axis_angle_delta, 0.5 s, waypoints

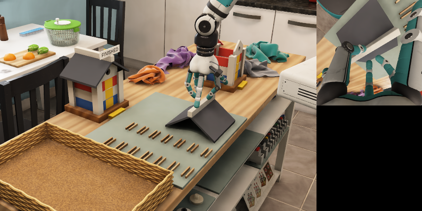R 445 213 134, 0 0 -100, 97 25 0, 34, tips 0 -25 146, 111 -36 131, 15 20 147, -15 20 147, -113 -37 129. Base. Camera -343 1144 696, 66 -60 -45, -67 -74 1

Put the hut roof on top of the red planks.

position: 0.1 -0.1 -3.1; rotation: 0.98 0.21 0.01 0.4; gripper: 2.7; thumb: 0.0 0.5 0.0; index: 0.3 -0.1 -0.3; middle: -0.3 -0.5 0.0; ring: 0.3 -0.4 0.0; little: 0.0 0.0 0.0
base: 0.0 0.0 0.0
